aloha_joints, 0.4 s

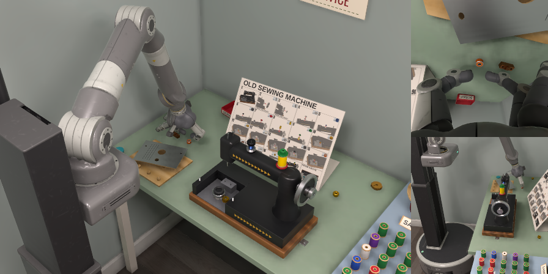R joints -25 63 -3 96 -13 1 -64, 659 229 41, 34 9 -94, -18 98 2, 23, tips 0 -25 158, 30 125 157, 0 22 160, -30 125 157. Torso joints 863. Base. Camera -494 -939 1321, 57 54 -62, 67 -74 -2
[-0.433, 1.097, -0.060, 1.669, -0.224, 0.023, -1.125, 0.15, 0.000, -0.025, 0.158, 0.030, 0.125, 0.157, 0.000, 0.022, 0.160, -0.030, 0.125, 0.157, 0.863, 0.000, 0.000, 0.000]

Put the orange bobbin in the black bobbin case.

[-0.437, 1.126, -0.063, 1.648, -0.221, 0.013, -1.120, 0.15, 0.000, -0.025, 0.158, 0.030, 0.124, 0.157, 0.000, 0.022, 0.160, -0.030, 0.125, 0.157, 0.863, 0.000, 0.000, 0.000]
